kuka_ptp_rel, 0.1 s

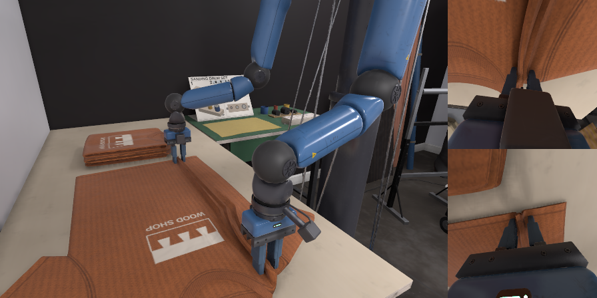R joints 18 4 75 0 -79 -109, 427 -331 815, 0 0 -100, -100 0 0, 24. L joints 9 1 78 0 -79 -99, 426 272 814, 1 0 -100, -100 0 -1, 25. Torso joints 830. Base. Camera 681 602 1214, -41 -84 -35, -90 44 0

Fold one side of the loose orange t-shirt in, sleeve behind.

R: PTP_REL {A1 0.05, A2 -0.07, A3 -0.02, A4 0.03, A5 0.20, A6 -0.07}
R: GRIP(19.4)
L: PTP_REL {A1 0.02, A2 -0.15, A3 0.29, A4 0.01, A5 -0.07, A6 -0.03}
L: GRIP(18.8)
